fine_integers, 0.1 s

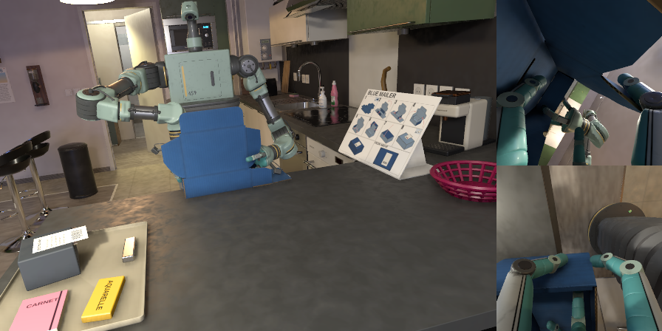R 356 -133 34, 1 0 -100, -83 55 -1, 37, tips 0 -28 145, 22 14 144, -23 11 143. L 449 68 78, 43 -90 -4, 81 37 45, 121, tips 0 72 147, 56 -32 149, -60 -35 147. Base. Camera 1639 -141 451, -94 19 -30, 22 97 -9
35624,-13349,3449,-14822,27635,-101,3661,0,-2806,14452,2151,1446,14376,-2255,1064,14339,44891,6759,7793,11709,11447,-5014,12106,0,7178,14682,5577,-3202,14906,-6010,-3490,14689,0,0,0

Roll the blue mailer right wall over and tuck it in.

35753,-13637,3099,-17354,26176,41,3503,0,-2482,14406,2557,914,14431,-2458,1373,14501,44831,6843,6243,11778,11555,-4985,14178,0,7051,14682,9561,-5186,12793,-6034,-3511,14683,3,11,-2
